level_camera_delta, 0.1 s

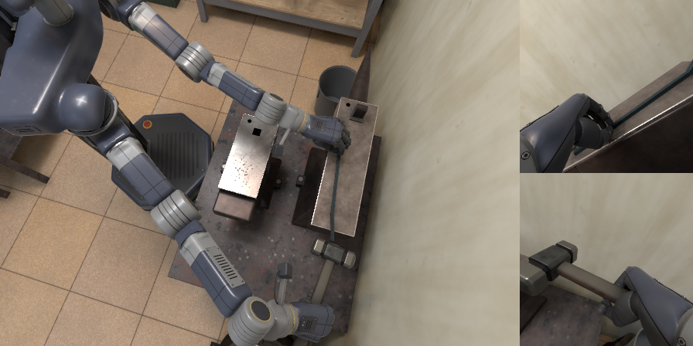R 141 783 -56, 23 94 25, 92 -13 -36, 0, tips 11 45 117, 22 25 112, 6 41 76, -10 39 70, -23 38 64. L 224 802 345, 51 85 -14, -82 53 21, 0, tips 15 -43 122, 21 -56 125, 4 -57 125, -13 -57 122, -27 -59 110. Camera 1646, 0 95 32, 100 0 0

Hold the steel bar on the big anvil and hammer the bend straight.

R507485525505500503500t501508497i503489491m501500496r501500495l502502495 L500513502501500502513t500515504i500500501m500500500r501500499l500500500
